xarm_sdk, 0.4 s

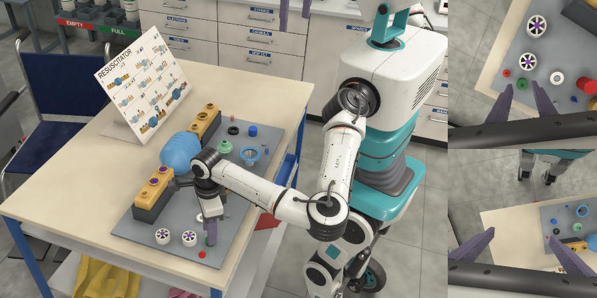R 426 -111 383, 0 0 -100, 0 100 0, 128. L 232 563 51, 0 0 -100, 82 -58 0, 44. Base. Camera -293 1119 984, 50 -59 -64, -77 -64 -1
right.set_servo_cartesian([425.8, -110.9, 383.4, 179.9, 0.1, 179.9])
right.set_gripper_position(850)
left.set_servo_cartesian([231.6, 563.3, 51.4, 179.9, 0.1, 54.8])
left.set_gripper_position(291)
base.move(0.0, 0.0, 0.0)

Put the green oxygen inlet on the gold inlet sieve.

right.set_servo_cartesian([425.9, -111.0, 383.4, 179.9, 0.1, 179.9])
left.set_servo_cartesian([231.3, 563.0, 27.5, 179.8, 0.1, 54.8])
base.move(-0.2, 0.0, 0.0)
